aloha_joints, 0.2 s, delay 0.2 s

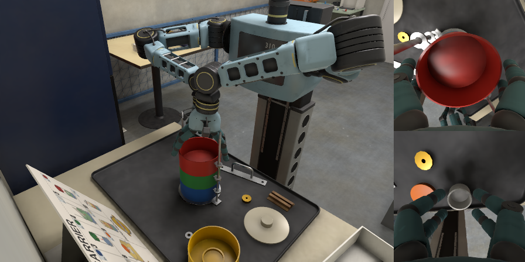R joints 85 41 -105 134 -105 80 10, 298 -96 54, 0 0 -100, -8 -100 0, 40, tips 19 -28 131, 19 28 131, -19 29 131, -19 -28 131. L joints 120 26 -121 106 -72 63 26, 458 66 154, 11 -5 -99, 71 -70 11, 112, tips 18 73 128, 19 -72 128, -19 -72 128, -19 73 127. Torso joints 674. Base. Camera 891 513 629, -57 -61 -55, -73 69 0
[2.096, 0.445, -2.115, 1.844, -1.260, 1.101, 0.450, 1.00, 0.018, 0.073, 0.128, 0.019, -0.072, 0.128, -0.019, -0.072, 0.128, -0.019, 0.073, 0.127, 1.484, 0.716, -1.825, 2.342, -1.840, 1.396, 0.171, 0.36, 0.019, -0.028, 0.131, 0.019, 0.028, 0.131, -0.019, 0.029, 0.131, -0.019, -0.028, 0.131, 0.674, 0.000, 0.000, 0.000]

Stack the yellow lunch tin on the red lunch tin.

[2.206, 0.471, -2.012, 1.793, -1.124, 1.265, 0.381, 1.00, 0.018, 0.072, 0.128, 0.019, -0.072, 0.128, -0.019, -0.071, 0.128, -0.019, 0.072, 0.128, 1.485, 0.716, -1.824, 2.343, -1.839, 1.397, 0.171, 0.37, 0.019, -0.028, 0.131, 0.019, 0.029, 0.131, -0.019, 0.030, 0.131, -0.019, -0.029, 0.131, 0.674, 0.000, 0.000, 0.000]
